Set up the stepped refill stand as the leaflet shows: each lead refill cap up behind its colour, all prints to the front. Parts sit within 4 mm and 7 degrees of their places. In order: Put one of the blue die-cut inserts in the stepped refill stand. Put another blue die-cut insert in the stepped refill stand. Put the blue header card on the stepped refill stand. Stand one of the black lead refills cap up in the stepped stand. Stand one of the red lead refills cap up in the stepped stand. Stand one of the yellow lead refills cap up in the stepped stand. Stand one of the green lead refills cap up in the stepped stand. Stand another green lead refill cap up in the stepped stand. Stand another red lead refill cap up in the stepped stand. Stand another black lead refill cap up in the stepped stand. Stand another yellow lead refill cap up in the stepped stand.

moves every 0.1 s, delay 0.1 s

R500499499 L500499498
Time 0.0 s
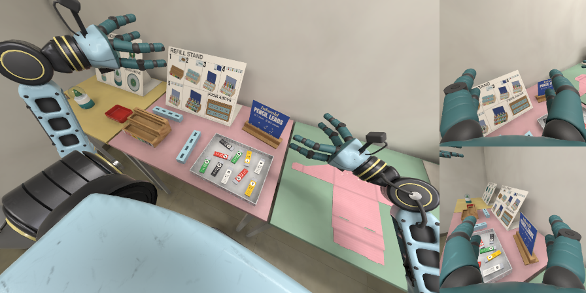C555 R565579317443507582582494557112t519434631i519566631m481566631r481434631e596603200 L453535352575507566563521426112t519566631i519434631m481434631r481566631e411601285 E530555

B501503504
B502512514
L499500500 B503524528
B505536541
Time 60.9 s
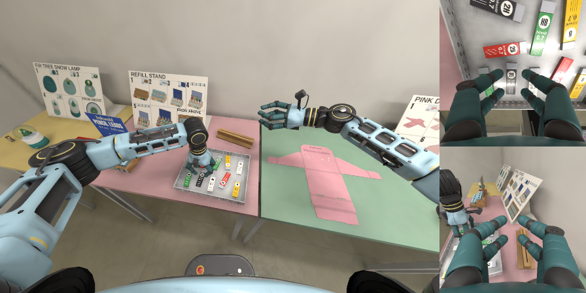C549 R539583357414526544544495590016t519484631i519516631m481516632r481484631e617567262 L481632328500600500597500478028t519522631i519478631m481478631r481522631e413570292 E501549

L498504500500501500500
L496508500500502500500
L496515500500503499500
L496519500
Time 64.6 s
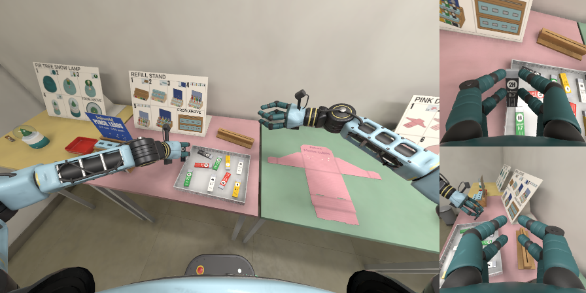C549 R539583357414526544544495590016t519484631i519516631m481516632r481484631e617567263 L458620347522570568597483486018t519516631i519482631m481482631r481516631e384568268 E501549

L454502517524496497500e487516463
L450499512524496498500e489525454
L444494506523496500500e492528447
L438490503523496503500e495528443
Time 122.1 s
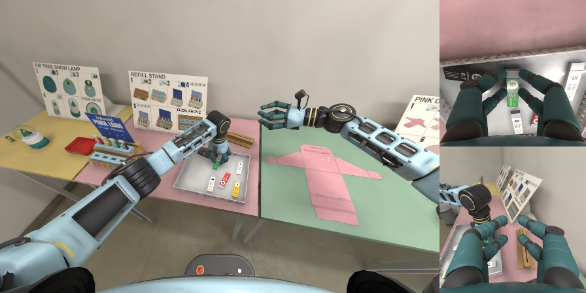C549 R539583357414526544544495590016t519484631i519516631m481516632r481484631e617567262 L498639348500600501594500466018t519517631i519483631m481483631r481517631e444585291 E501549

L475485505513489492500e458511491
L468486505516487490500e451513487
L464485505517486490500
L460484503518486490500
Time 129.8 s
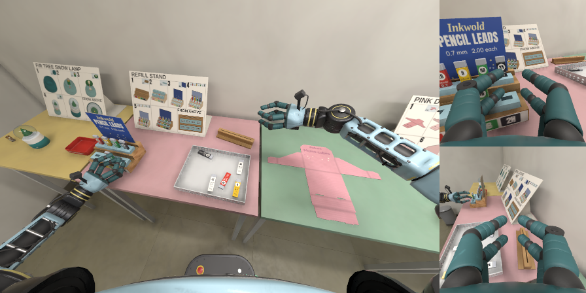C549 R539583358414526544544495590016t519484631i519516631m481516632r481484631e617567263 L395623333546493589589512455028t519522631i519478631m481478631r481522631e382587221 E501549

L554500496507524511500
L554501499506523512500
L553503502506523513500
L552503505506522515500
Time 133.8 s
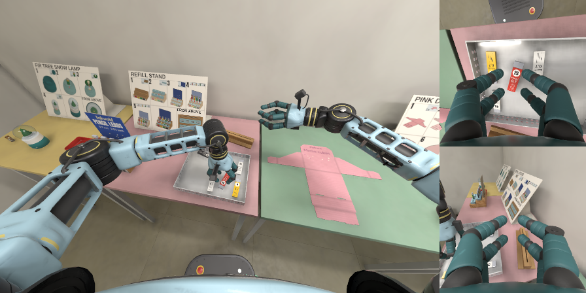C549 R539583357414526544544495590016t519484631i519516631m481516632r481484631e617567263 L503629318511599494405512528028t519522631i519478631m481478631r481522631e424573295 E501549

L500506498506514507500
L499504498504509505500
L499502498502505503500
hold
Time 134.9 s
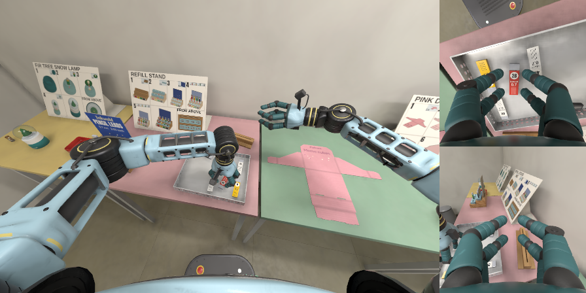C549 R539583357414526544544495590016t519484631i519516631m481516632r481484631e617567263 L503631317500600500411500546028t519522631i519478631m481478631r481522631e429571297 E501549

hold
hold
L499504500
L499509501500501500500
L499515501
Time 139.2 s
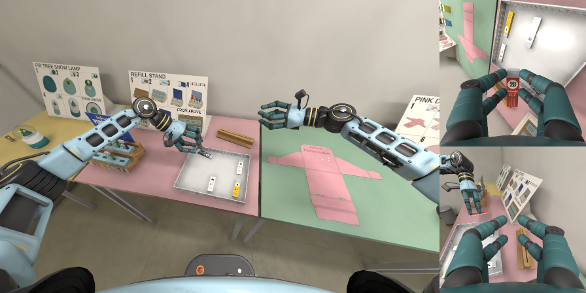C549 R539583357414526544544495590016t519484631i519516631m481516632r481484631e617567262 L475608342569573497428568487018t519517631i519483631m481483631r481517631e396574279 E501549

L467488511493485479500
L467491509493485480500
L466493507492486480500
L465496505491486480500
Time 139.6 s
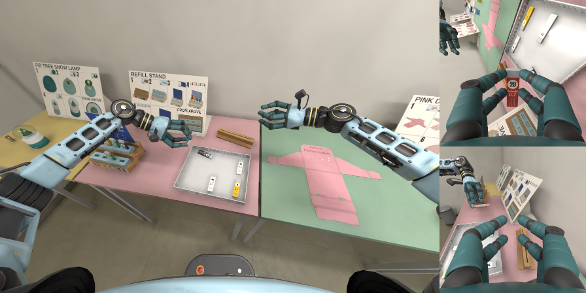C549 R539583357414526544544495590016t519484631i519516631m481516632r481484631e617567263 L465603347583555505448580471018t519517631i519483631m481483631r481517631e390576273 E501549

L463499502491486480500
L462501499490486480500
L460502496490486480500
L458503494490486481500
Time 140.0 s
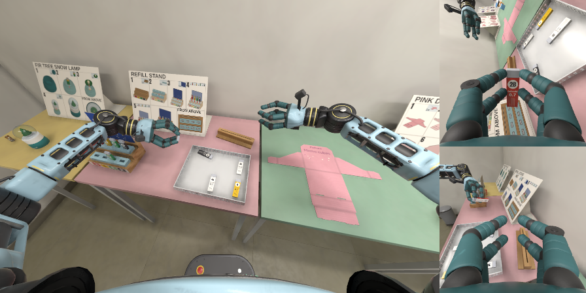C549 R539583357414526544544495590016t519484631i519516631m481516632r481484631e617567263 L454602349592537514472585456018t519517631i519483631m481483631r481517631e386578266 E501549

L456503491490486481500
L454502489489486481500
L452501487489485482500
L451499486489485482500
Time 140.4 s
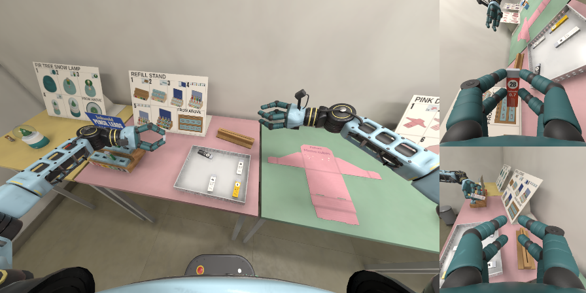C549 R539583357414526544544495590016t519484631i519516631m481516632r481484631e617567263 L440602347595520526498583444018t519517631i519483631m481483631r481517631e382579257 E501549

L450497485489484483500
L449494485489484483500
L449492486488483484500
L450490487488483485500
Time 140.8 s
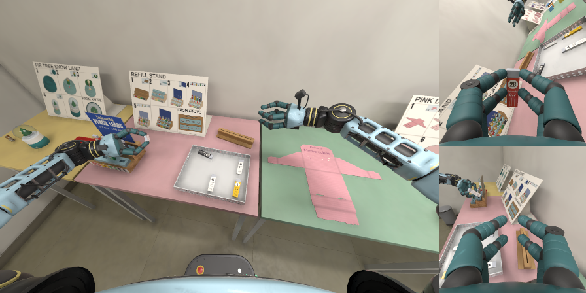C549 R539583357414526544544495590016t519484631i519516631m481516632r481484631e617567263 L424602343591506541524573436018t519517631i519483631m481483631r481517631e378575247 E501549

L451490490488483486500
L452490492487482487500
L454491496487482488500
L455492498486481489500
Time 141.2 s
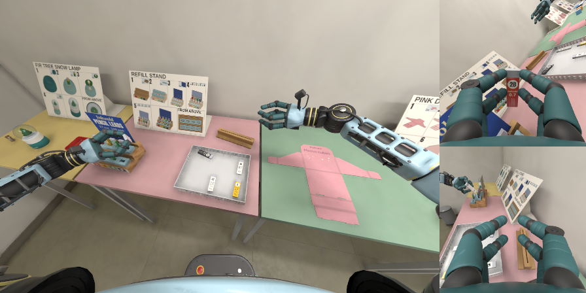C549 R539583357414526544544495590016t519484631i519516631m481516632r481484631e617567263 L408599340582499557547558434018t519517631i519483631m481483631r481517631e374566240 E501549

L457496501486481490500
L457500504486480491500
L458505506486480491500
L457509507487480491500
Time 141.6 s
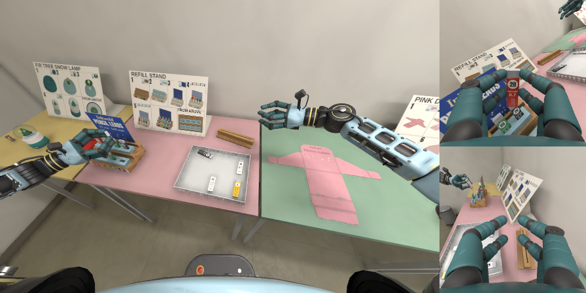C549 R539583358414526544544495590016t519484631i519516631m481516632r481484631e617567263 L393597341568500573566542438018t519517631i519483631m481483631r481517631e372555239 E501549

L457515508487480491500
L457520508487479491500
L457526508487479490500
L457530506487479489500
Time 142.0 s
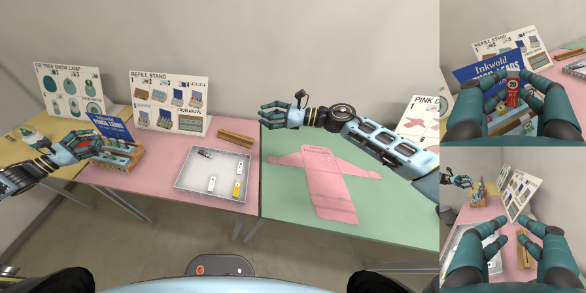C549 R539583357414526544544495590016t519484631i519516631m481516632r481484631e617567263 L379601344551506586582526449018t519517631i519483631m481483631r481517631e372553238 E501549

L459533504488480489500
L462533503489481490500
L469528501491484492500
L478521500494488494500
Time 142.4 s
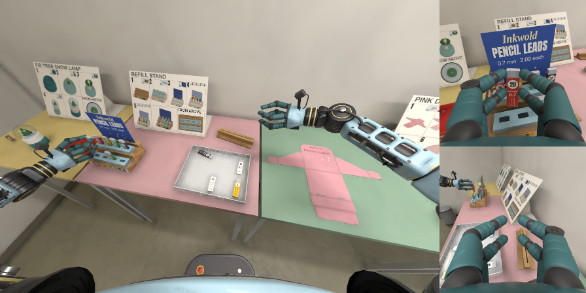C549 R539583357414526544544495590016t519484631i519516631m481516632r481484631e617567263 L365611346533513594593510466018t519517631i519483631m481483631r481517631e372559238 E501549

L487513499496492496500
hold
hold
hold
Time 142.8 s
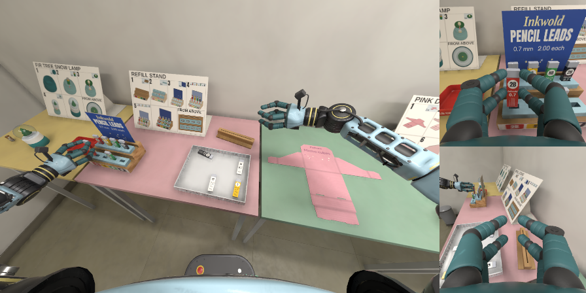C549 R539583357414526544544495590016t519484631i519516631m481516632r481484631e617567263 L358617346524517596597502476018t519517631i519483631m481483631r481517631e373562238 E501549

hold
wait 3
L503499499
hold
hold
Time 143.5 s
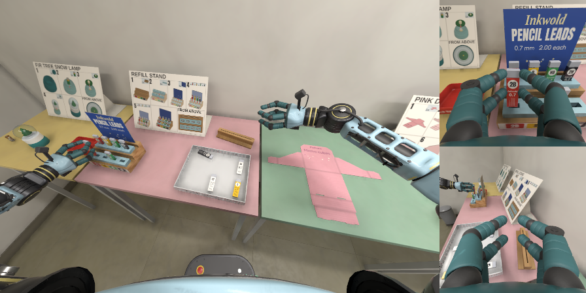C549 R539583357414526544544495590016t519484631i519516631m481516632r481484631e617567263 L358617346523517596597502476018t519517631i519483631m481483631r481517631e373562238 E501549

hold
L501498498
hold
hold
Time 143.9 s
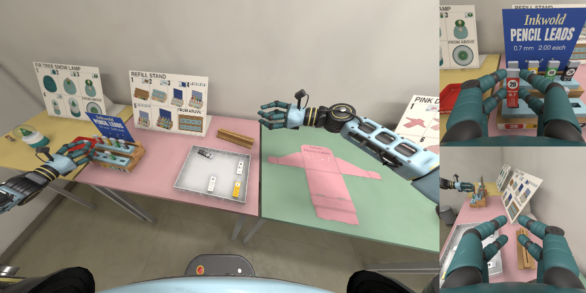C549 R539583357414526544544495590016t519484631i519516631m481516632r481484631e617567263 L359617346523517596597502476018t519517631i519483631m481483631r481517631e373562238 E501549

L502500499500500501500
L503502499
L503503500
L503504500
L503504501
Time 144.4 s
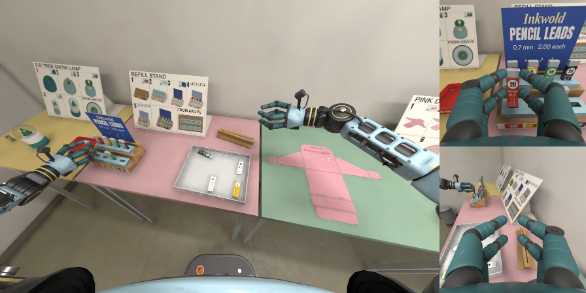C549 R539583357414526544544495590016t519484631i519516631m481516632r481484631e617567263 L359618347523518596597503476018t519517631i519483631m481483631r481517631e373563238 E501549

L502504501501500500500
L501505498504500499500
L500507496507500497500
L498510494510500495500
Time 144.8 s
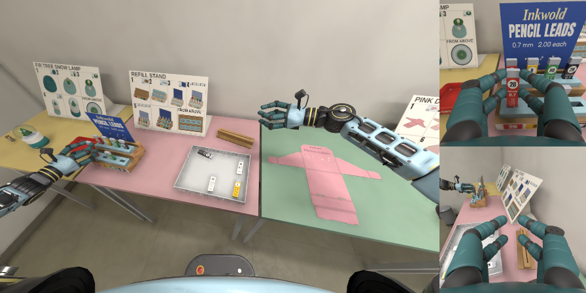C549 R539583357414526544544495590016t519484631i519516631m481516632r481484631e617567263 L360619347523516596597503476018t519517631i519483631m481483631r481517631e373565238 E501549

L497512493511500494500
L497513493510499495500
L499513495508499496500
L500511496
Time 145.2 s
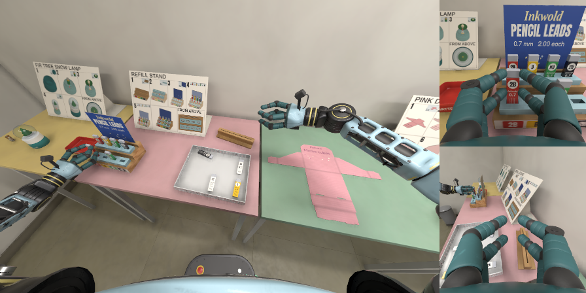C549 R539583357414526544544495590016t519484631i519516631m481516632r481484631e617567263 L359623345524505597597500476018t519517631i519483631m481483631r481517631e376574238 E501549

L501508498503500499500
hold
L501502499
hold
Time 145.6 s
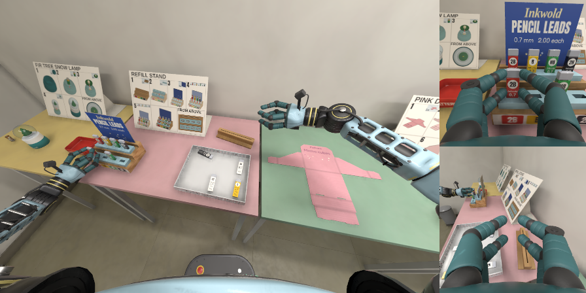C549 R539583357414526544544495590016t519484631i519516631m481516632r481484631e617567263 L359626345524500597597499476018t519517631i519483631m481483631r481517631e378580239 E501549

hold
hold
Lt500498499i500503499m500504499r500497499
L500499498t499500500i500500501m500501500r500501500
L500499495t500502500i500498500m500498500r500502500
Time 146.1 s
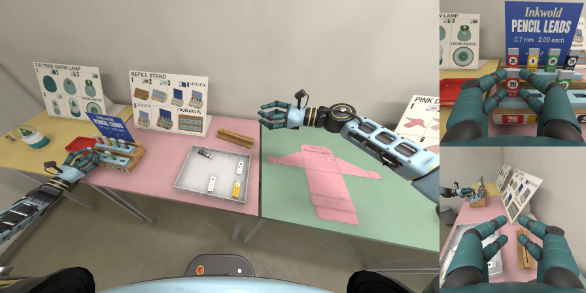C549 R539583357414526544544495590016t519484631i519516631m481516632r481484631e617567263 L359626345524500597597499476018t519518631i519483631m481483631r481517631e378580239 E501549

L499497493t500503500i500497500m500496500r500503500
L499489493500500502500
L499479496499501504500i500497500r500502500
L502463504498503507500t500501500r500502500
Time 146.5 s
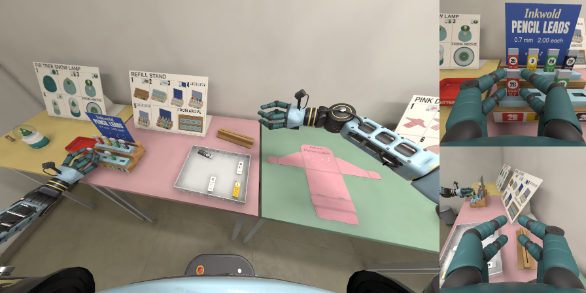C549 R539583357414526544544495590016t519484631i519516631m481516632r481484631e617567263 L358625343523500597597500477023t518520631i519481631m481480631r481520631e377579238 E501549

L507449512496504511500i500498500m500499500
L517440518494505514500
L527438520492505516500
L538445518489506518500
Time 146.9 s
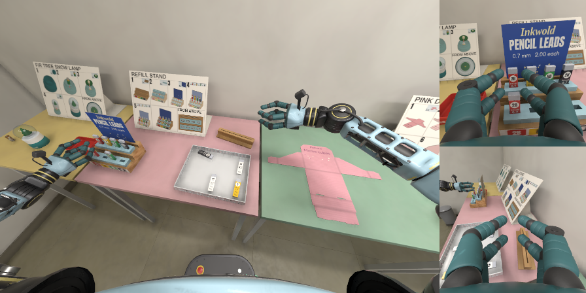C549 R539583358414526544544495590016t519484631i519516631m481516632r481484631e618567263 L359612346526506596596508474027t518521631i519478631m481479631r481522631e373564237 E501549

L545455513487505519500
L549469505484505519500
L550482497483503519500
L550496490482503519500
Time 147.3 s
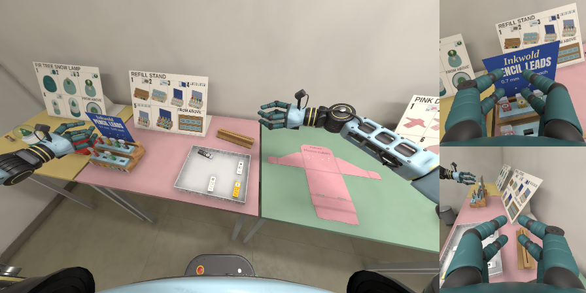C549 R539583357414526544544495590016t519484631i519516631m481516632r481484631e617567263 L372597352528524593591523467027t518521631i519478631m481478631r481522631e373540240 E501549

L550507485482502519500
L551516483483503519500
L553522483484504519500
L556523486486505519500
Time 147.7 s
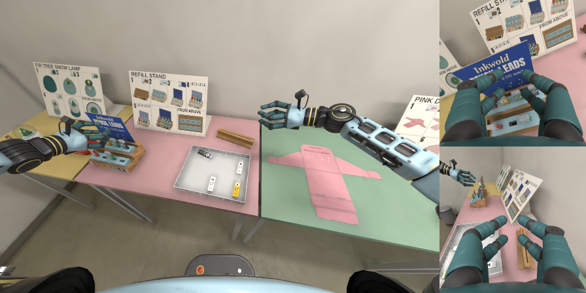C549 R539583357414526544544495590016t519484631i519516631m481516632r481484631e617567263 L387598349522546586585535460027t518521631i519478631m481478631r481522631e375530238 E501549

L560521490488506518500
L564515496491508517500
L566509502493509516500
L567502506495511514500
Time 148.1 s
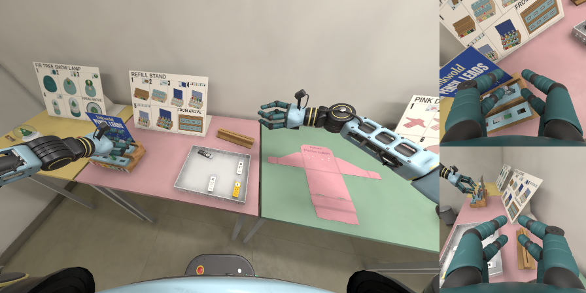C549 R539583358414526544544495590016t519484631i519516631m481516632r481484631e617567263 L406606346516562577574544449027t518521631i519478631m481478631r481522631e372542237 E501549

L568496509495512513500
L569493508494514512500
L570493506493517512500
L566496502491519513500
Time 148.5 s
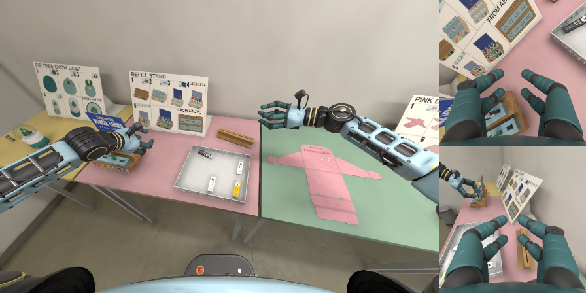C549 R539583357414526544544495590016t519484631i519516631m481516632r481484631e617567263 L427606348515569571559551438027t518521631i519478631m481478631r481522631e376570245 E501549

L559500498489520513500
L548506494488520512500
L539511492487519511500
L530517492486519511500
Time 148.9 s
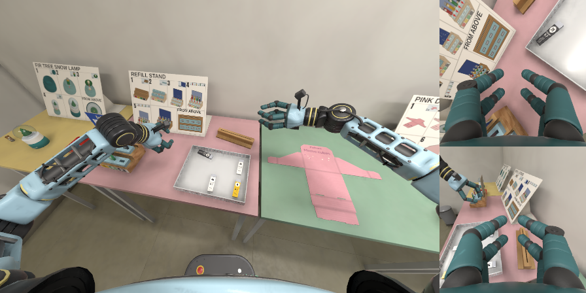C549 R539583357414526544544495590016t519484631i519516631m481516632r481484631e617567263 L446606348519578559537550422027t518521631i519478631m481478631r481522631e386583260 E501549

L525521493485519510500
L521525495484519510500
L520528497484519509500
L520530500485519509500
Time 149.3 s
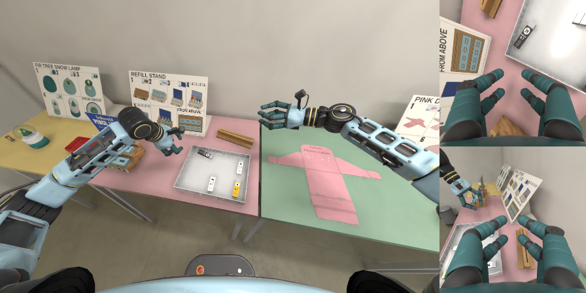C549 R539583357414526544544495590016t519484631i519516631m481516632r481484631e617567263 L455613346519589542514540409027t518521631i519478631m481478631r481522631e393585270 E501549

L522531503485519508500
L527530507485520508500
L532527510486520509500
L538523512488521510500
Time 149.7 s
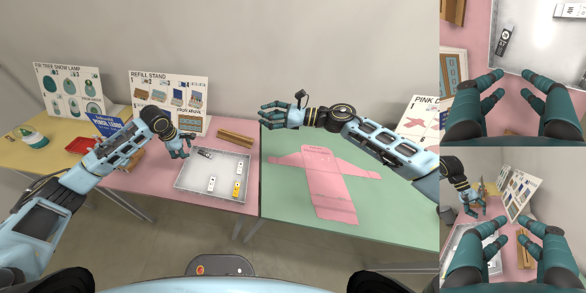C549 R539583357414526544544495590016t519484631i519516631m481516632r481484631e617567263 L462623347517596522491523403027t518521631i519478631m481478631r481522631e403586278 E501549

L542519513490521510500
L544513513492521511500
L543508512494519511500
L535503509496516509500
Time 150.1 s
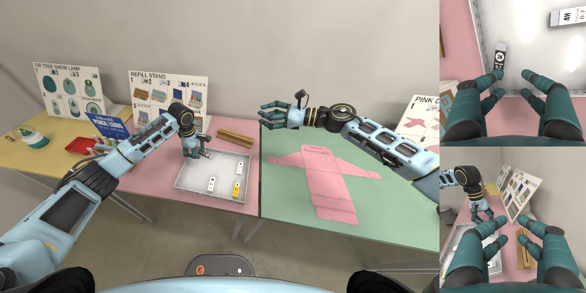C549 R539583357414526544544495590016t519484631i519516631m481516632r481484631e617567262 L474630351510599505467508406027t518521631i519478631m481478631r481522631e420584289 E501549

L526500506498512507500
L514499503499507504500
hold
hold
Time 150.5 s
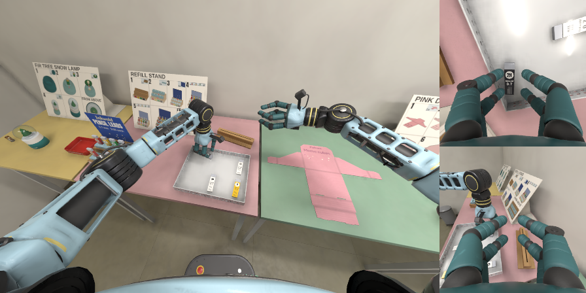C549 R539583357414526544544495590016t519484631i519516631m481516632r481484631e617567262 L484632353501600500452500412027t518521631i519478631m481478631r481522631e434580294 E501549

L500499499
hold
hold
L492502497499500501500
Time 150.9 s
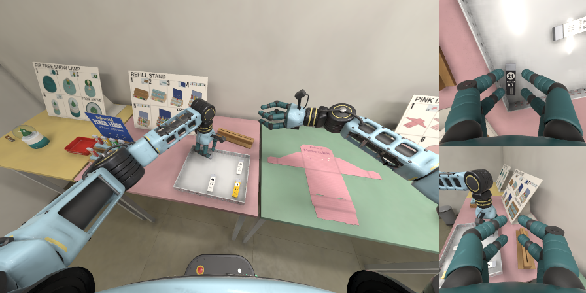C549 R539583357414526544544495590016t519484631i519516631m481516632r481484631e617567262 L485631353500600500452500412027t518521631i519478631m481478631r481522631e435579294 E501549

L485506496497499503500
L481511495496499503500
L482514495495499503500
L487515496
